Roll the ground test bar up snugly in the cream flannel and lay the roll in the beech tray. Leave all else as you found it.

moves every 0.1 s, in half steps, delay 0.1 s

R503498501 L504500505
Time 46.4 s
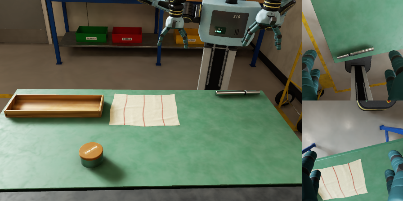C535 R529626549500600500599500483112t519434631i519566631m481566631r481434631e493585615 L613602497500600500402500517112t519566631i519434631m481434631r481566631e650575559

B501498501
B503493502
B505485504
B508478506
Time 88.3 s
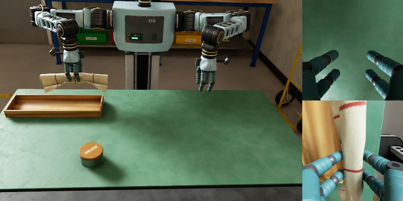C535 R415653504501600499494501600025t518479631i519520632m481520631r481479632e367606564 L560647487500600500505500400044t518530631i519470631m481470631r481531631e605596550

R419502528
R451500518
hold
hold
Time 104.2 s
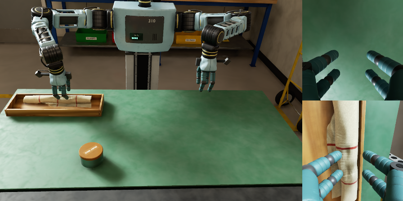C535 R406667492498597526493474596032t518475631i519524631m481525631r481475631e375602547 L561647487500600500505500400044t518530631i519470631m481470631r481531631e605596550

R500468513
hold
R500494504
hold
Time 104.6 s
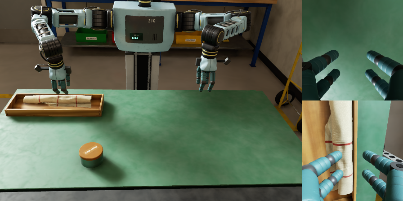C535 R406662493498597526493474596032t518476631i519524631m481525631r481475631e374602548 L561647487500600500505500400044t518530631i519470631m481470631r481531631e605596549

hold
R499508520
R498518535
R499526543
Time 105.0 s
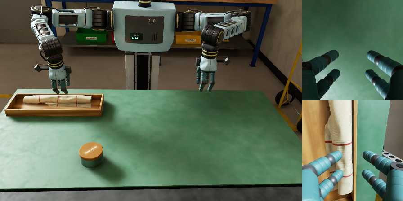C535 R406662493498597526493474596032t518476631i519524631m481525631r481475631e374602549 L561647487500600500505500400044t518530631i519470631m481470631r481531631e605596549

R498526539
R498526529
R500524517e498500505
R501522504
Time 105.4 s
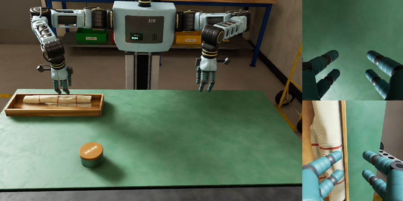C535 R405666500498597526493474596032t518476631i519524631m481525631r481475631e371604553 L561647487500600500505500400044t518530631i519470631m481470631r481531631e605596549

R502516495
R501510487
R502504482
R502504476t500498500
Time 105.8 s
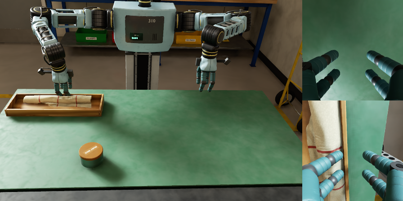C535 R406669499498597526493474596030t518478631i519524631m481525631r481477631e372604553 L561647487500600500505500400044t518530631i519470631m481470631r481531631e605596549

R503504473t500496500r500497500
R502504471
R501504474t500494501r500496501
R501504474r500496501
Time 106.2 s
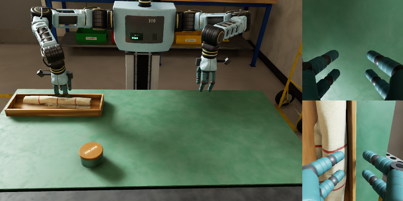C535 R406670495498597526493474596029t518479630i519524631m481525631r481477630e374603549 L561647487500600500505500400044t518530631i519470631m481470631r481531631e605596549

R501506474t500492502
R501508474
R502510476t500491502
R502508482t500490502
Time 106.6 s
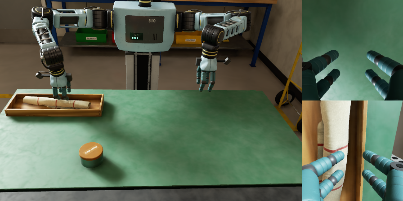C535 R406670491498597526493474596029t518479630i519524631m481525631r481476631e376602545 L561647487500600500505500400044t518530631i519470631m481470631r481531631e605596549

Rt500489502
Rt500488502
Rt500488503
Rt500487503
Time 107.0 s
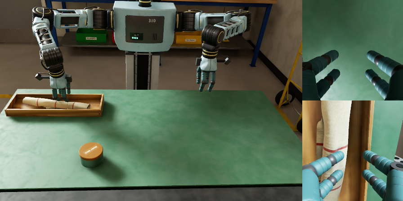C535 R407670489498597525494475597029t519479630i519524631m481525631r481475631e377602544 L561647487500600500505500400044t518530631i519470631m481470631r481531631e605596549

Rt500487503
R497502499t500480502i500506500m500506500r500495500
R497490499t500479501
R494482496499500498500t500478501r500497500
R492480495493504498500t500483500m500502500
